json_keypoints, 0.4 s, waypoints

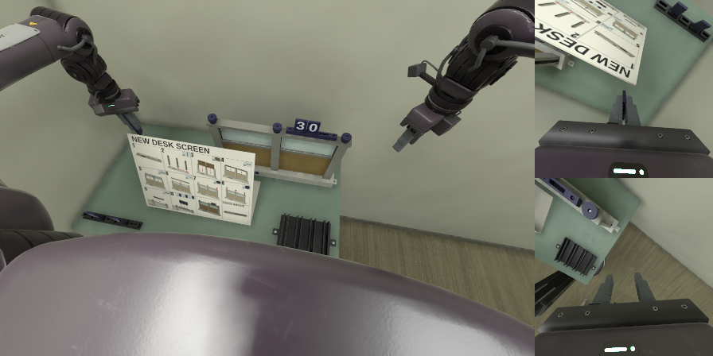R 507 -269 358, 0 -1 -100, 65 -76 0, 38. L 501 538 259, 0 1 -100, -38 92 1, 5. Base. Camera 120 14 770, 47 9 -88, 19 -98 0
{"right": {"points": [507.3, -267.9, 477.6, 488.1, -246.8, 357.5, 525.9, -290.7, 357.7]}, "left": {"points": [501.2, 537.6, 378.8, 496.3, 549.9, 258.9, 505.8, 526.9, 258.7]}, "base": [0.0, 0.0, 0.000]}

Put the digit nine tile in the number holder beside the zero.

{"right": {"points": [507.9, -267.6, 478.1, 488.6, -246.3, 358.0, 526.5, -290.3, 358.2]}, "left": {"points": [531.4, 442.0, 418.3, 531.8, 452.4, 298.3, 530.4, 432.4, 298.3]}, "base": [0.1, 0.1, 0.001]}
